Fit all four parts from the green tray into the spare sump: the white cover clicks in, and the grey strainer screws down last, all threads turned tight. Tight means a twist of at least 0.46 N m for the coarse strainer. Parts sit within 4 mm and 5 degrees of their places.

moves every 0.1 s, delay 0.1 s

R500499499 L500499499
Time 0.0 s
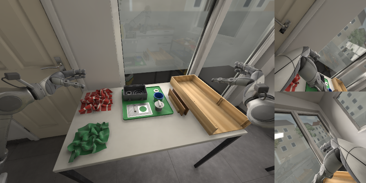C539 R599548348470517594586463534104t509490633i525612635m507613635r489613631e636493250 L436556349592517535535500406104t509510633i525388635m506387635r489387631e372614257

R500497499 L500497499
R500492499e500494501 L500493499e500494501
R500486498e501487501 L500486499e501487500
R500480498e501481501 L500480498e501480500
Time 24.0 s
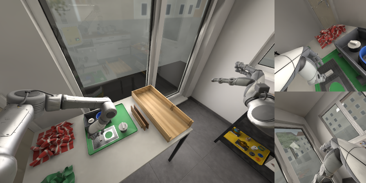C539 R599548348470517594586463534104t509490633i525612635m507613635r489613631e636494249 L435659333500600500587500549029t515472634i526427635m507426635r489456570e391569317

L499521500t500497500i500506500m500505500
L500520500500500499500t500497500i500505500m500505500
L500517499t500497501i500505500m500505500
L499514499i500506500m500505500
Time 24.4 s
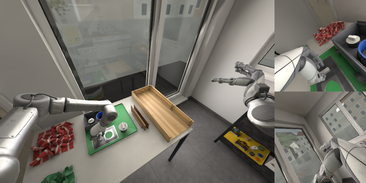C539 R599548348470517594586463534104t509490633i525612635m507613635r489613631e636494249 L435666333500600500587500549021t515469634i526432636m507431635r489457572e393573317

Lt501496500i500506500m500505500
L500502499t501494500i500506500m500505500
Lt501494500i500501500m500505500
Lt500500499m500503500
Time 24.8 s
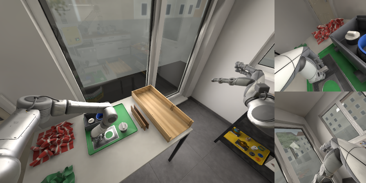C539 R599548348470517594586463534104t509490633i525612635m507613635r489613631e636494249 L435670333501600500587500549011t516466635i526438636m507438636r489457572e394575317

Lt501491497i499506498m499504498r500500499
Lt502484494i498511496m499507496r500500497
Lt502477492i498512496m499509495
Lt502478492r500500497
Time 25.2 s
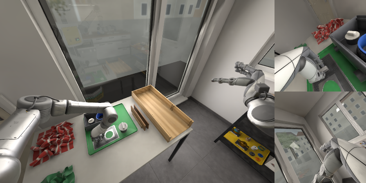C539 R599548348470517594586463534104t509490633i525612635m507613635r489613631e636494249 L435670333501600500587500549009t516465634i526440636m507439635r489456570e394575317

L499496499t502478493r500500497
L499484499t502478493r500500497
L499470500t502478493r500500497
L498455501t502479493r500500497
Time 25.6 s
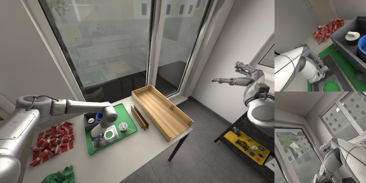C539 R599548348470517594586463534104t509490633i525612635m507613635r489613631e636494249 L435668333501600500587499549009t516464634i526440636m507439635r489456567e393574316

L496449505t502479492m499509495r500499497
L490455513t502479492r500499497e495463504
L484468524499501501500t502479492r500499497e499466505
L476482537500502500500t502479493m500509496r500499498e500476503
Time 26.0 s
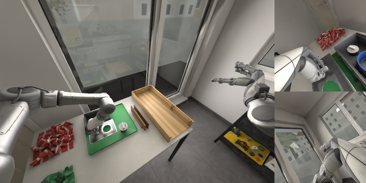C539 R599548348470517594586463534104t509490633i525612635m507613635r489613631e636494249 L432648337501600500587499548009t516464634i526439636m506439635r489456562e389557318

L470492546500502500500t502479493e500489501
L467498550500502500500t501479493r500498499e504496503
L468500549501502500500t501479493
L474501540501502500500t501479492i497512495
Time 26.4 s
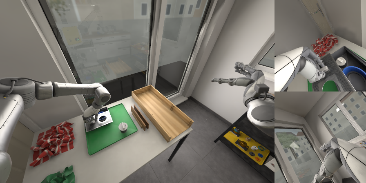C539 R599548348470517594586463534104t509490633i525612635m507613635r489613631e636494249 L422645354501600499589500546009t516464634i526439636m507439635r489454561e389554318

L481503529501502500500t501479492
L489510516t501479492
L495515506t501479493
L499512500t501479493
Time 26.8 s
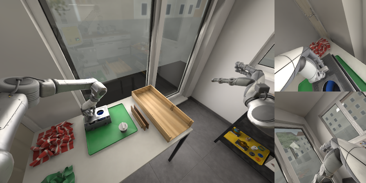C539 R599548348470517594586463534104t509490633i525612635m507613635r489613631e636494249 L413647367501600499590500545009t516464634i526440636m507439635r489453560e392555319

Lt501479493
Lt501479493
Lt501479493i498511496
L499500499t501479492
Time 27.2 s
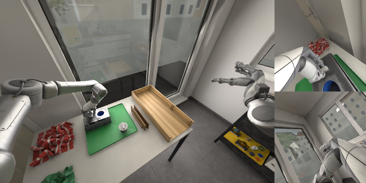C539 R599548348470517594586463534104t509490633i525612635m507613635r489613631e636494249 L413650367501600499590500544009t516464634i526440636m507439635r489453560e392557320

L498503498501500501500t501479492
L498506497t501479493
L498506498t501479493
L499505499t501479493
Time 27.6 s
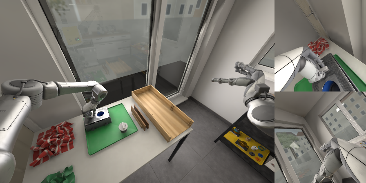C539 R599548348470517594586463534104t509490633i525612635m507613635r489613631e636494249 L413652367500600500590500544009t516464634i527440636m507439635r489453560e392558320

L500505499t501479493
L500505499t501479493
L500505499t501479493
L499504499t501479492
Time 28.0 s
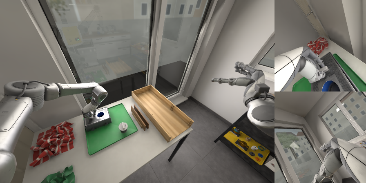C539 R599548348470517594586463534104t509490633i525612635m507613635r489613631e636494249 L412654367500600500590500544009t516464634i527440636m507439635r489453560e393560320

L499502499t501479492
Lt501479492
Lt501479493
Lt501479493
Lt501479493
Lt501480493m499508496
Lt500490497i498505498m500504498
Lt500500499i500499500m501500500
Lt500501500m500499500
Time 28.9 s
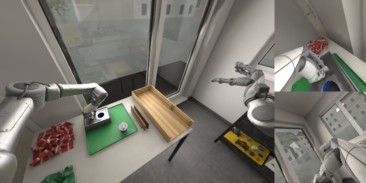C539 R599548348470517594586463534104t509490633i525612635m507613635r489613631e636494249 L412655367500600500590500544009t516464634i526440636m507439635r489453560e393560320

L500499499
Lt500501500i500499500m499499500
Li500498500m500498500
Lt499504500i500494500m500494500r500501501
Lt499506500i500491500m500492500r500502505
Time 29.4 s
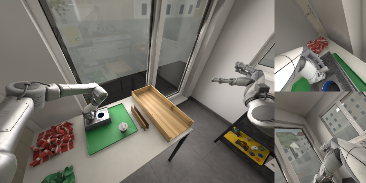C539 R599548348470517594586463534104t509490633i525612635m507613635r489613631e636494249 L412655367500600500590500544014t516467634i527437636m507436635r489453560e393560320

Lt499504500i499492500r500501506
L500497498t500499500i499498500m500499500r500501506
L504487497t500501500i499498500m500498500r500501506
L510475496t500501500i500498500m500497500
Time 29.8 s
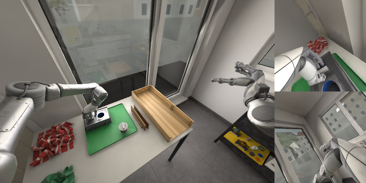C539 R599548348470517594586463534104t509490633i525612635m507613635r489613631e636494249 L413655367500600500590500544025t515471634i526430636m507430635r489455567e393559320

L519467494500501500500t500501500r500501503
L527466491
L537476488500502500500
L547488486500503500500r500500501
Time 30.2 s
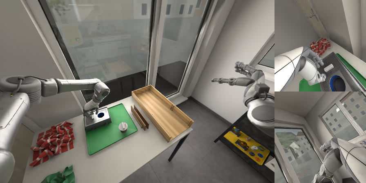C539 R599548348470517594586463534104t509490633i525612635m507613635r489613631e636494249 L422642364500600501590500543029t515472634i526427636m507427635r489456571e394553321

L557496484499504500500e535502518
L563499482499504500500e543499520
L566500481500504500500e547501519
L565500480500504500500e552497518
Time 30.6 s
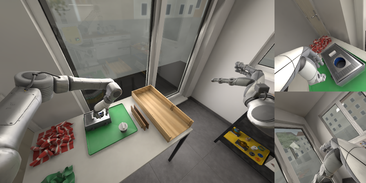C539 R599548348470517594586463534104t509490633i525612635m507613635r489613631e636494249 L446641358499600501592500538029t515472634i526427636m507427635r489456571e410553328

L558502482500504500500e549499514
L549505485500503499500e541506509
L537511488499502499500
L525514492
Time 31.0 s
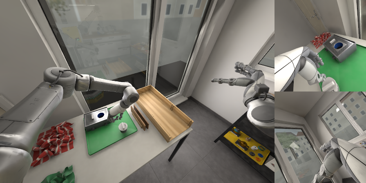C539 R599548348470517594587463534104t509490633i525612635m507613635r489613631e636494249 L467642352499600501594501534029t515472634i526427636m507427635r489456571e424553333

L512510495500501499500
L504503498
hold
hold
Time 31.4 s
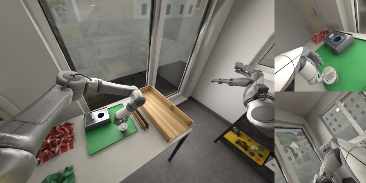C539 R599548348470517594586463534104t509490633i525612635m507613635r489613631e636494249 L474646350499600500595500532029t515472634i526427636m507427635r489456571e430557333

L498508499t500498500i500503500m500502500
L497517499t501495500i500506500m500505500
L498521499i500507500
L498519499t501496500i500507499m500505500
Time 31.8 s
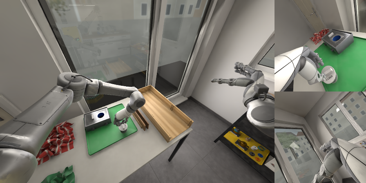C539 R599548348470517594586463534104t509490633i525612635m507613635r489613631e636494250 L474650350500600500595500532025t515470634i526430636m507428635r489456571e431559333

L499517498t501496500i500507499m500505500
L499514499i500506500m500505500
L499508499t501496500m500505500
Lt500501500i500498500m500505500
